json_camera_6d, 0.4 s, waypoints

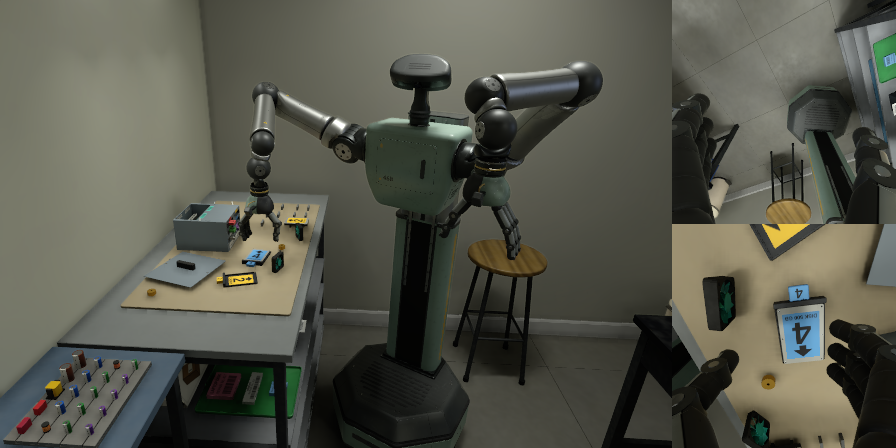R -253 38 1483, -3 92 38, -98 -11 18, 84, tips 0 -52 145, 23 49 147, 0 49 147, -23 49 147. L 304 33 938, -2 92 38, -84 -23 50, 126, tips 0 76 145, 23 -74 147, 0 -74 147, -23 -74 147. Base. Camera 718, 2 -92 -39
{"right": {"position": [-0.253, 0.038, 1.483], "rotation": [-0.208, 0.367, -0.906, -0.977, -0.109, 0.180], "gripper": 0.084, "thumb": [0.000, -0.052, 0.145], "index": [0.023, 0.049, 0.147], "middle": [0.000, 0.049, 0.147], "ring": [-0.023, 0.049, 0.147]}, "left": {"position": [0.304, 0.033, 0.938], "rotation": [-0.549, 0.312, -0.775, -0.835, -0.227, 0.501], "gripper": 0.126, "thumb": [0.000, 0.076, 0.145], "index": [0.023, -0.074, 0.147], "middle": [0.000, -0.074, 0.147], "ring": [-0.023, -0.074, 0.147]}, "base": [0.000, 0.000, 0.000]}

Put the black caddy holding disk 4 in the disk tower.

{"right": {"position": [-0.285, 0.092, 1.482], "rotation": [-0.235, 0.369, -0.899, -0.971, -0.125, 0.203], "gripper": 0.085, "thumb": [0.000, -0.052, 0.145], "index": [0.023, 0.050, 0.146], "middle": [0.000, 0.050, 0.146], "ring": [-0.023, 0.050, 0.146]}, "left": {"position": [0.301, 0.035, 0.936], "rotation": [-0.549, 0.314, -0.774, -0.835, -0.227, 0.501], "gripper": 0.126, "thumb": [0.000, 0.076, 0.145], "index": [0.023, -0.074, 0.147], "middle": [0.000, -0.074, 0.147], "ring": [-0.023, -0.074, 0.147]}, "base": [0.000, 0.000, 0.000]}
